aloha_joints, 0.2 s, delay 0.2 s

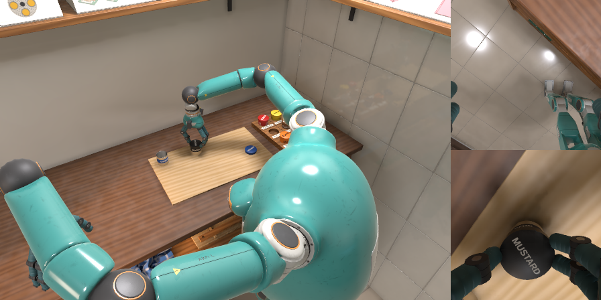R joints 84 74 -84 86 -82 76 29, 500 -368 71, 0 0 -100, -100 -1 0, 45, tips 0 -31 145, 12 30 146, -12 32 146. L joints 120 82 -96 86 -65 97 -63, 461 368 310, 0 0 -100, 0 -100 0, 126, tips 0 75 145, 12 -74 147, -12 -74 147. Torso joints 485. Base. Camera -21 614 938, 28 -72 -64, -94 -35 -1
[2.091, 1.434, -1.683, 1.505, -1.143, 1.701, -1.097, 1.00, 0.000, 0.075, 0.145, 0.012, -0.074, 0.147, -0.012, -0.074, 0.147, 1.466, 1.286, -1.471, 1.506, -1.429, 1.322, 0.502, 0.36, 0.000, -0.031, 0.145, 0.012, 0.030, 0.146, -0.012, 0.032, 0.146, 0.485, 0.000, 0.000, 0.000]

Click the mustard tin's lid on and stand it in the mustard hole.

[2.089, 1.432, -1.684, 1.503, -1.143, 1.700, -1.098, 1.00, 0.000, 0.075, 0.145, 0.012, -0.074, 0.147, -0.012, -0.074, 0.147, 1.435, 1.529, -1.446, 1.697, -1.395, 1.329, 0.428, 0.24, 0.000, -0.009, 0.138, 0.012, 0.013, 0.142, -0.012, 0.013, 0.142, 0.486, 0.000, 0.000, 0.000]
